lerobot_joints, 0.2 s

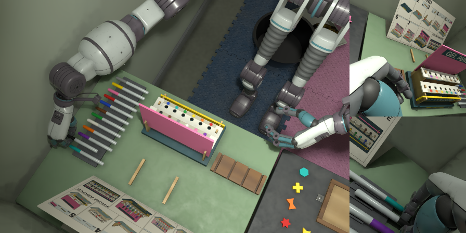R joints 46 28 -5 66 33 -59 -16, 837 -481 25, 2 -7 -100, 99 11 1, 6, tips 22 44 153, 30 70 154, 6 70 154. L joints 0 21 0 133 57 -70 49, 441 86 164, -13 -88 -47, -95 -3 31, 40, tips 21 -28 153, 30 -88 155, 6 -88 154. Torso joints 526. Camera 927 46 1147, -30 -22 -93, -57 82 -1
{"right_j1.pos": 46.5, "right_j2.pos": 27.9, "right_j3.pos": -5.4, "right_j4.pos": 65.8, "right_j5.pos": 32.7, "right_j6.pos": -59.1, "right_j7.pos": -15.9, "right_grip.pos": 5, "right_thumb_x.pos": 21.8, "right_thumb_y.pos": 43.8, "right_thumb_z.pos": 153.0, "right_index_x.pos": 30.4, "right_index_y.pos": 70.1, "right_index_z.pos": 154.3, "right_middle_x.pos": 6.2, "right_middle_y.pos": 70.5, "right_middle_z.pos": 154.4, "left_j1.pos": -0.3, "left_j2.pos": 20.7, "left_j3.pos": 0.4, "left_j4.pos": 132.7, "left_j5.pos": 56.8, "left_j6.pos": -69.6, "left_j7.pos": 48.6, "left_grip.pos": 34, "left_thumb_x.pos": 21.5, "left_thumb_y.pos": -27.8, "left_thumb_z.pos": 153.1, "left_index_x.pos": 30.0, "left_index_y.pos": -88.2, "left_index_z.pos": 154.8, "left_middle_x.pos": 5.7, "left_middle_y.pos": -88.2, "left_middle_z.pos": 154.5, "t1.pos": 525.9}

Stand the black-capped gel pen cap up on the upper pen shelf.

{"right_j1.pos": 44.7, "right_j2.pos": 29.1, "right_j3.pos": -5.2, "right_j4.pos": 71.9, "right_j5.pos": 32.3, "right_j6.pos": -61.5, "right_j7.pos": -14.7, "right_grip.pos": 0, "right_thumb_x.pos": 23.5, "right_thumb_y.pos": 66.8, "right_thumb_z.pos": 144.5, "right_index_x.pos": 29.7, "right_index_y.pos": 56.8, "right_index_z.pos": 148.7, "right_middle_x.pos": 6.6, "right_middle_y.pos": 62.8, "right_middle_z.pos": 150.8, "left_j1.pos": -0.4, "left_j2.pos": 20.7, "left_j3.pos": 0.4, "left_j4.pos": 132.8, "left_j5.pos": 56.8, "left_j6.pos": -69.5, "left_j7.pos": 48.6, "left_grip.pos": 34, "left_thumb_x.pos": 21.1, "left_thumb_y.pos": -27.1, "left_thumb_z.pos": 153.1, "left_index_x.pos": 29.9, "left_index_y.pos": -87.7, "left_index_z.pos": 154.8, "left_middle_x.pos": 5.7, "left_middle_y.pos": -87.8, "left_middle_z.pos": 154.4, "t1.pos": 526.0}
